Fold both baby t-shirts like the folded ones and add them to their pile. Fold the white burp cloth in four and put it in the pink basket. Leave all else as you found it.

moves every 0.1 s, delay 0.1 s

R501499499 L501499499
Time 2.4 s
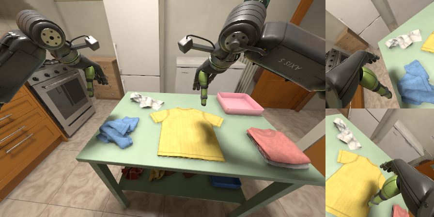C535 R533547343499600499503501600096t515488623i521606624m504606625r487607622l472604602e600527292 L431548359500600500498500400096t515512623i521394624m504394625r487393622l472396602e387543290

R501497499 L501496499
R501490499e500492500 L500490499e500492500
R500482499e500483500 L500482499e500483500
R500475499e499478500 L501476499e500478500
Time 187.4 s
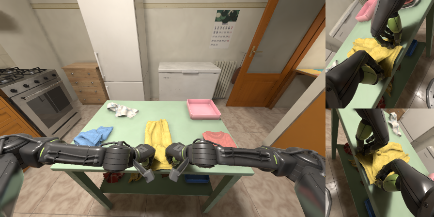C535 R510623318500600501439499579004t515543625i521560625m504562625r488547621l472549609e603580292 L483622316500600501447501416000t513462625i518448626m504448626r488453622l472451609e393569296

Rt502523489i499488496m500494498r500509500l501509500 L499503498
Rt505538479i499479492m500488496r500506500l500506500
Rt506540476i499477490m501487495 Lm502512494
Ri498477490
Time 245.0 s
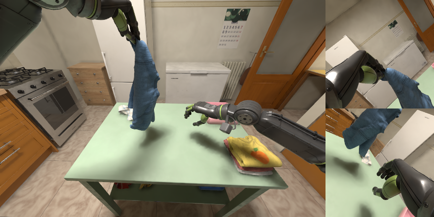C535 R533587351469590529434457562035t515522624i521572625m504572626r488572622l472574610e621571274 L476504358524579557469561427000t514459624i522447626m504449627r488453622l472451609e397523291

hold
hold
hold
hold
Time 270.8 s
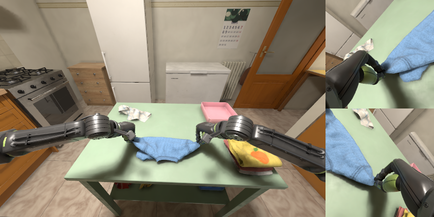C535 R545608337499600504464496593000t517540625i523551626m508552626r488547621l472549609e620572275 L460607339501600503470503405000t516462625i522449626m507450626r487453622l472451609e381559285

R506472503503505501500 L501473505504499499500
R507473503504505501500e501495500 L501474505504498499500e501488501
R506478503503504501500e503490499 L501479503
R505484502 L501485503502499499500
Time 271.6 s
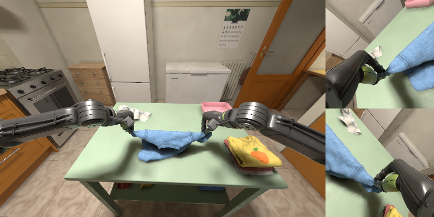C535 R548593340498599510472490596000t517540625i523551626m508552626r488547621l472549609e622566274 L461593342503599510473510404000t516462625i522449626m507450626r487453622l472451609e381553285

hold
hold
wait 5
R500492501501501501500 L500493501501500500500
R501484504502501501500 L501485504502500500500
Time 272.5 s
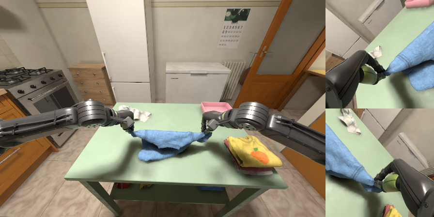C535 R548593340498599510472490596000t517540625i523551626m508552626r488547621l472549609e622566274 L461593342503599510473510404000t516462625i522449626m507450626r487453622l472451609e381553285

R503476507503501501500 L502476508503500499500
R504471509504502501500 L502471510504499499500
R504468512505502501500 L502468513505499499500
R504469513505502501500 L503468514505499499500
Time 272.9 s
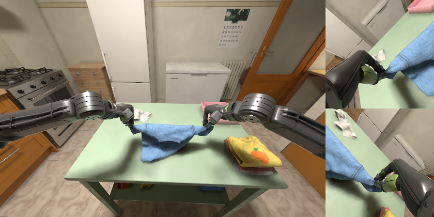C535 R549584343496599514475485596000t517540625i523551626m508552626r488547621l472549609e621564276 L461584346504599514474514405000t516462625i522449626m507450626r487453622l472451609e383550286

R504469514505502501500 L503469515505499499500
R504469515505502501500 L503470516505499499500
R504471517505502501500 L503471517506500499500e507490506
R504472518506502501500 L503472518506500498500e507488505
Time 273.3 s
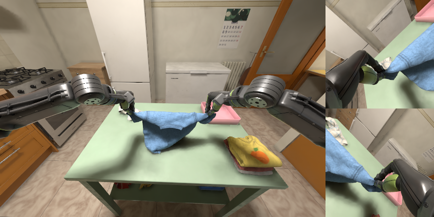C535 R551571350495598521478479595000t517540625i523551626m508552626r488547621l472549609e619560279 L463571353505598521475521406000t516462625i522449626m507450626r487453622l472451609e385546289

R504472518506503501500 L503473519505499498500e509489507
R505473519506503501500 L503474520505499499500
R505474521506502502500 L503475521506499499500
R504476522506502502500 L503475523506499499500
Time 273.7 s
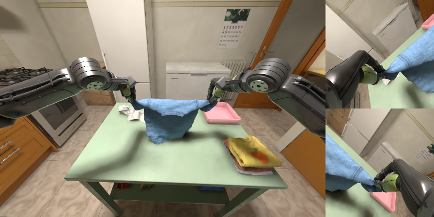C535 R553560359495596529481471594000t517540625i523551626m508552626r488547621l472549609e616557283 L464560362507596528476529407000t516462625i522449626m507450626r487453622l472451609e389542292

R504477523506502501500 L503477524506499499500
R504478524506501500500 L503478524506499498500
R504479525506501501500 L503479525506499498500
R504480526506502501500 L503480526506499499500
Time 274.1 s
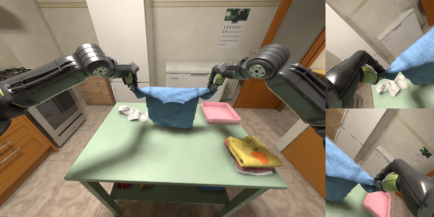C535 R554551369494593536484463591000t517540625i523551626m508552626r488547621l472549609e612555287 L466551373508593536478537410000t516462625i522449626m507450626r487453622l472451609e394540296

R503482527505502501500 L503482527506499499500
R503483528505501501500e487492512 L502483528506499499500
R503484528506501501500e489492509 L502485528505499499500
R504485527506501500500e487494510 L503486527505499499500e516495509
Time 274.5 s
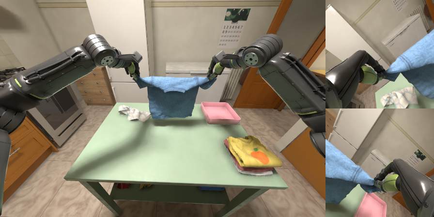C535 R556543382493590543486456589000t517540625i523551626m508552626r488547621l472549609e607552292 L467543385509590543480544412000t516462625i522449626m507450626r487453622l472451609e400538300

R503488522505501500500 L503489522505499499500
R502490516504501501500 L501490516504499499500
R501497508 L500497508502500499500
L500497501
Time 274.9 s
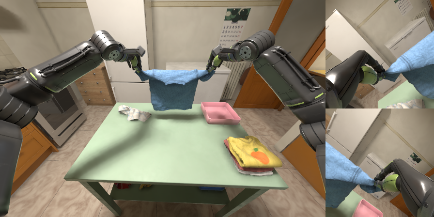C535 R557538392493587549488450586000t517540625i523551626m508552626r488547621l472549609e603550296 L468538395510587548482549415000t516462625i522449626m507450626r487453622l472451609e406536303

hold
hold
hold
hold
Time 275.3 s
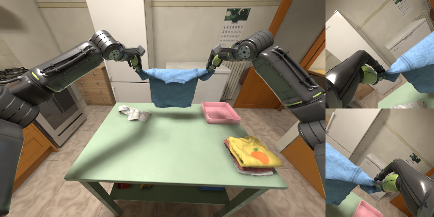C535 R557538393493587550488450586000t517540625i523551626m508552626r488547621l472549609e602550296 L468538396510587549481550415000t516462625i522449626m507450626r487453622l472451609e406537303

hold
hold
hold
hold
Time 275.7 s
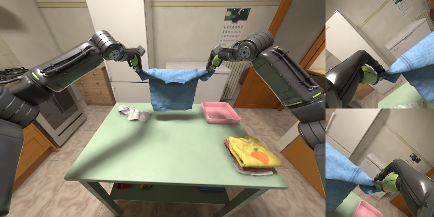C535 R557538393493587550488450586000t517540625i523551626m508552626r488547621l472549609e602550296 L468538396510587549482550415000t516462625i522449626m507450626r487453622l472451609e406537303

hold
hold
hold
hold
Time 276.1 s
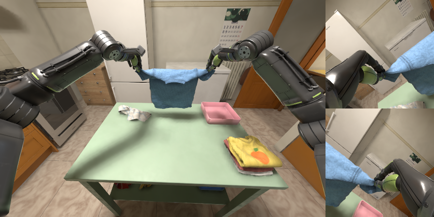C535 R557538393493587550488450586000t517540625i523551626m508552626r488547621l472549609e602550296 L468538396510587549482550415000t516462625i522449626m507450626r487453622l472451609e406537303

hold
hold
hold
hold
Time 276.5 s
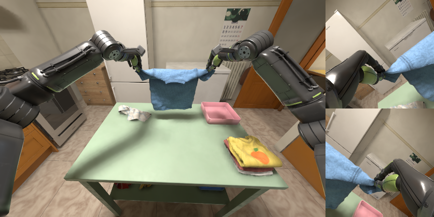C535 R557538393493587550488450586000t517540625i523551626m508552626r488547621l472549609e602550296 L468538396510587549482550415000t516462625i522449626m507450626r487453622l472451609e406537303

hold
hold
hold
hold
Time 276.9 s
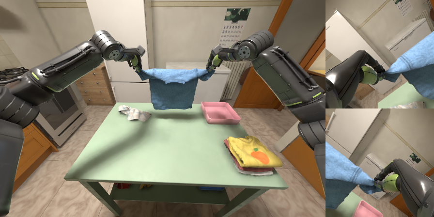C535 R557538393493587550488450586000t517540625i523551626m508552626r488547621l472549609e602550296 L468538396510587549482550415000t516462625i522449626m507450626r487453622l472451609e406537303

hold
hold
hold
hold
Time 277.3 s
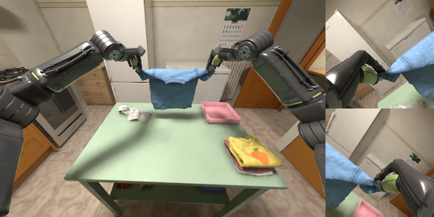C535 R557538393493587550488450586000t517540625i523551626m508552626r488547621l472549609e602550296 L468538396510587549482550415000t516462625i522449626m507450626r487453622l472451609e406537303

hold
hold
hold
R499504499 L499504499
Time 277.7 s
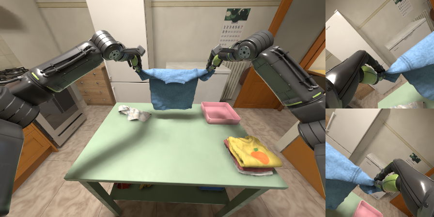C535 R557538393493587550488450586000t517540625i523551626m508552626r488547621l472549609e602550296 L468538396510587549482550415000t516462625i522449626m507450626r487453622l472451609e406537303

R499511499499499500500 L499511499499500500500
R500520499499498499500 L499518499499501500500
R500524498499497499500 L499522499499501500500
R500527498499497500500 L499525498499501500500
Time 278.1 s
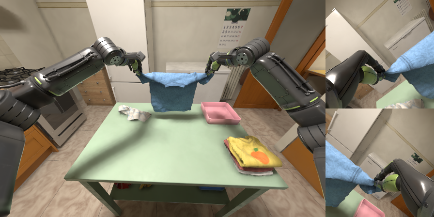C535 R557544393492587548486451586000t517540625i523551626m508552626r488547621l472549609e603553295 L468544396511587548481549415000t516462625i522449626m507450626r487453622l472451609e405539303

R500526498499497500500 L499526498498501500500
R500526498498497499500 L499525498498501500500e496509499
R500526497497498499500 L500525497498501501500
R500526494496499500500e505508495 L499525494496501501500
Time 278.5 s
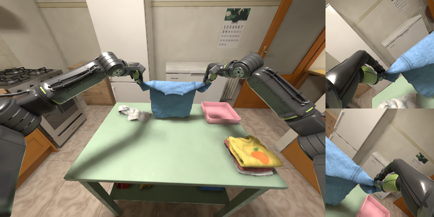C535 R557556392491588546482453587000t517540625i523551626m508552626r488547621l472549609e606559293 L468555396511588545479547414000t516462625i522449626m507450626r487453622l472451609e403544303

R500524491495499499500 L500524491495501501500
R500523488495500499500 L500522488495500501500
R500522484495500499500 L500523485495500501500
R500520482495500499500 L500520482495500501500
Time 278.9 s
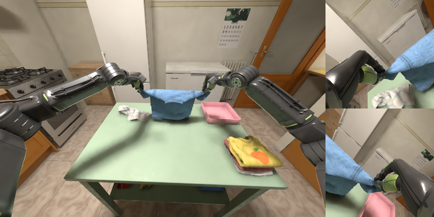C535 R557567388492591540481460590000t517540625i523551626m508552626r488547621l472549609e608562291 L468566391510592539478540411000t516462625i522449626m507450626r487453622l472451609e401547302

R500518480495500499500 L500518480495500502500
R500518479495500499500 L501517479495500502500
R500517478495500499500 L501517478496500501500
R500516478495500499500 L500516478496500501500
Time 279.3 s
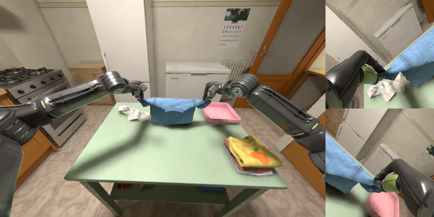C535 R558576380493594533481466592000t517540625i523551626m508552626r488547621l472549609e612565287 L468575383508594533477533409000t516462625i522449626m507450626r487453622l472451609e398550301

R500515478496500499500 L500516478495500501500
R500515478496500499500 L500515477495500501500e495501496
R501515477496500499500 L501515477496500501500e494500495
R500515477495500499500e509501488 L501514477496500501500
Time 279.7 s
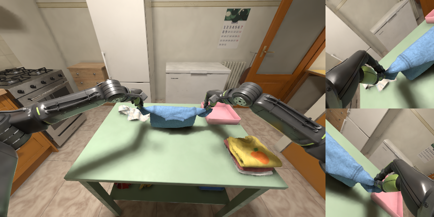C535 R558583370495596527480472594000t517540625i523551626m508552626r488547621l472549609e616567282 L468582374506596526477527407000t516462625i522449626m507450626r487453622l472451609e395552298

R500514477495499499500e508498489 L500514477495500501500
R501513478495500499500 L500515477495500501500
R500516477494500499500 L501516477494500501500
R500515477493500499500 L501514477493500502500
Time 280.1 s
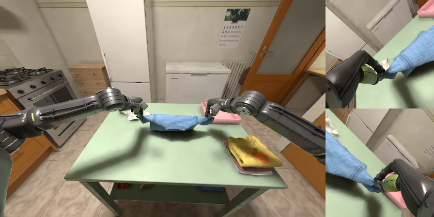C535 R558590361496598520480479596000t517540625i523551626m508552626r488547621l472549609e620567277 L469589364505598520477521405000t516462625i522449626m507450626r487453622l472451609e392553296

R500515477493500498500 L501515477493500502500
R500513477493500498500 L500514477493500502500
R500513477493500498500 L500514476493500502500
R501513476493500499500 L501513476493500502500
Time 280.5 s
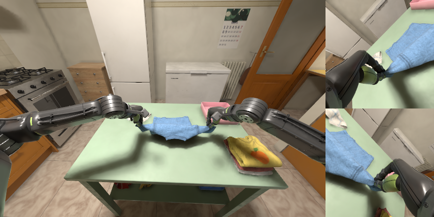C535 R559596351498599510480490597000t517540625i523551626m508552626r488547621l472549609e622568273 L469595354502599510476510403000t516462625i522449626m507450626r487453622l472451609e391554296

R500513476492500499500 L501513476493500502500
R500512476493500498500 L501512476493500501500
R500512476493500498500 L501512476493500501500
R500511475493500499500 L500511475493500502500
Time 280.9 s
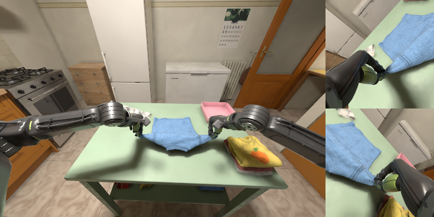C535 R559603340500600500480500598000t517540625i523551626m508552626r488547621l472549609e624568270 L470602344500600500476500403000t516462625i522449626m507450626r487453622l472451609e391556295

R501510476493500499500 L500510476493501502500
R500508480494500499500 L500508480494500501500e500498500
R500505486496500499500 L500505486496500501500
R500502492 L500502492
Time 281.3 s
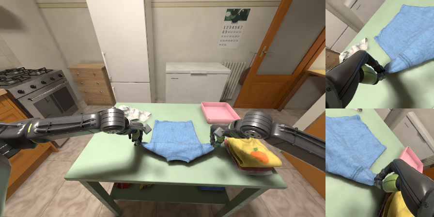C535 R559607331502600491480509597000t517540625i523551626m508552626r488547621l472549609e625568267 L470606334498600491476490403000t516462625i522449626m507450626r487453622l472451609e390556295

hold
hold
hold
hold
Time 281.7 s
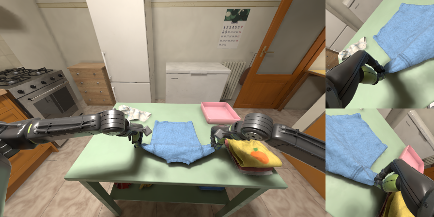C535 R559607330502599490480510597000t517540625i523551626m508552626r488547621l472549609e626568266 L470607333497599490476489404000t516462625i522449626m507450626r487453622l472451609e390556295

hold
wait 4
R499499497499499499500 L499499497499500500500
R499500494 L499499494
R499501491498500499500 L499500491499500500500
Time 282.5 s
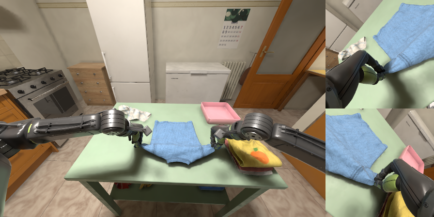C535 R559607329502599489479511597000t517540625i523551626m508552626r488547621l472549609e625568266 L470606333497599489476489404000t516462625i522449626m507450626r487453622l472451609e390556295

R499502489 L499502489498500501500
R499504491498500500500 L499506491497500501500
R499507494497500500500 L499509493
R499509496 L499510496498500500500
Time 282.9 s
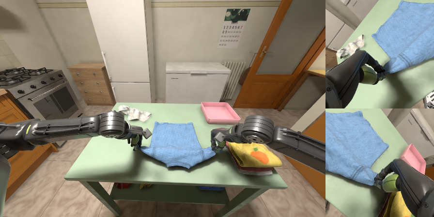C535 R559609326503599487479513597000t517540625i523551626m508552626r488547621l472549609e626568265 L470608329497599486476486404000t516462625i522449626m507450626r487453622l472451609e390557295

R500510497499500499500 L500511498
R500510498499500499500 L500511498499500500500
R500510498 L500511498499500501500
R499510499499500500500 L499511499
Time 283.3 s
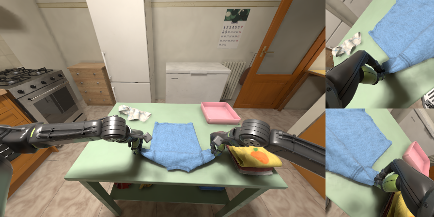C535 R559613325504599484479516597000t517540625i523551626m508552626r488547621l472549609e626569265 L470613328496599484476484404000t516462625i522449626m507450626r487453622l472451609e390559295

R500510499 L499511499
R500508499 L499509499
R500505499 L499506499499500500500
R499502499 L500502499
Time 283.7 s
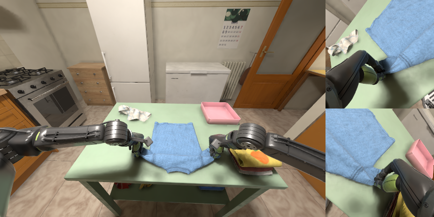C535 R559618325504599483479517596000t517540625i523551626m508552626r488547621l472549609e626571264 L470618328495599484476483404000t516463625i522449626m507450626r487453622l472451609e391562295

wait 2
R500499499
Rt504542475 Lt505457475l500499500
R500498500t502530485i497485493m496493496r499506501l499506501 Lt503469484i498515493m497506495r499494501l498494501
Rt499503497i499504499m497506499r499515501l498513501 L499498499t500494496i499495499m498492499r500487501l498485501
